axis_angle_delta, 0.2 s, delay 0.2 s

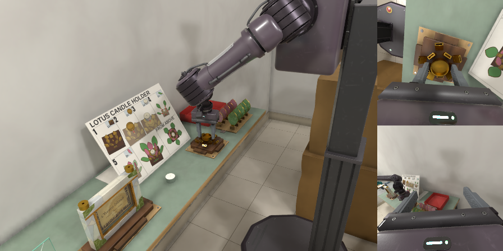R 311 -531 396, 81 57 -12, 56 -82 -13, 110. L 422 62 60, 0 0 -100, 98 18 0, 53. Base. Camera -143 982 713, 51 -71 -48, -84 -54 -9

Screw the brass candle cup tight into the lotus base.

right position: 0.0 0.0 0.0; rotation: -0.68 -0.73 -0.05 0.1
left position: -0.1 0.0 0.0; rotation: 0.00 0.00 1.00 25.1; gripper: 1.3
